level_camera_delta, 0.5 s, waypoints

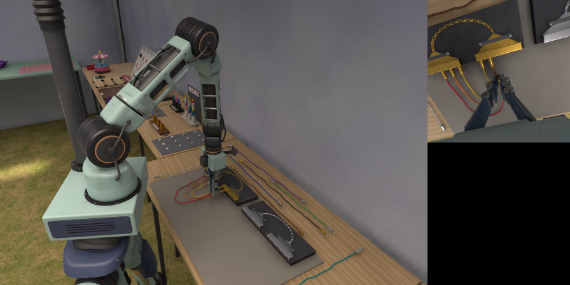R -9 736 973, 0 100 0, 47 0 -89, 8. Base. Camera 791, -1 47 88, 100 1 0

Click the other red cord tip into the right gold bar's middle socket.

R518508496500500500496
